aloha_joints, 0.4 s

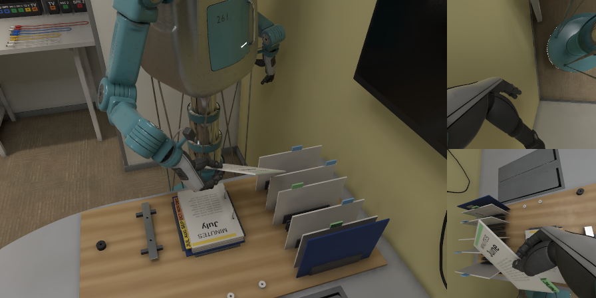R joints -10 19 30 109 62 -93 64, 336 -316 981, 12 93 -35, 46 -37 -81, 0, tips 15 40 124, 21 54 125, 5 54 125. L joints -46 22 -4 133 1 -103 24, 15 318 888, -80 14 -59, -60 -29 74, 96, tips 15 12 123, 21 -106 124, 4 -106 125. Torso joints 456. Base. Camera 728 -795 1592, -47 59 -66, 77 63 2
[-0.801, 0.385, -0.061, 2.328, 0.012, -1.802, 0.414, 1.00, 0.015, 0.012, 0.123, 0.021, -0.106, 0.124, 0.004, -0.106, 0.125, -0.179, 0.330, 0.520, 1.903, 1.076, -1.618, 1.120, 0.00, 0.015, 0.040, 0.124, 0.021, 0.054, 0.125, 0.005, 0.054, 0.125, 0.456, 0.000, 0.000, 0.000]

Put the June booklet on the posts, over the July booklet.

[-0.801, 0.385, -0.062, 2.327, 0.012, -1.802, 0.414, 1.00, 0.015, 0.012, 0.123, 0.021, -0.106, 0.124, 0.004, -0.106, 0.125, -0.248, 0.252, 0.699, 1.604, 1.256, -1.614, 1.148, 0.00, 0.017, 0.054, 0.119, 0.020, 0.046, 0.121, 0.005, 0.050, 0.123, 0.456, 0.000, 0.000, 0.000]
